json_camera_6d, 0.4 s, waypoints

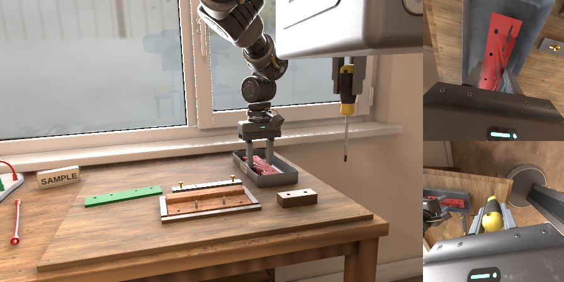R 277 -107 622, 5 97 23, 52 17 -84, 33. L 139 61 878, 5 97 23, -98 10 -19, 46. Camera 1048, -5 -97 -23
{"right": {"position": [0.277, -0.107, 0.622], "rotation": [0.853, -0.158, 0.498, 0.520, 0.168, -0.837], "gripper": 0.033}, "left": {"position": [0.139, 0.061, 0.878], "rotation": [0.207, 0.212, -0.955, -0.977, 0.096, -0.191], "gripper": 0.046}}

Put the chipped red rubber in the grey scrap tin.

{"right": {"position": [0.277, -0.108, 0.622], "rotation": [0.857, -0.157, 0.490, 0.513, 0.170, -0.842], "gripper": 0.001}, "left": {"position": [0.140, 0.071, 0.881], "rotation": [0.212, 0.209, -0.955, -0.976, 0.097, -0.196], "gripper": 0.061}}
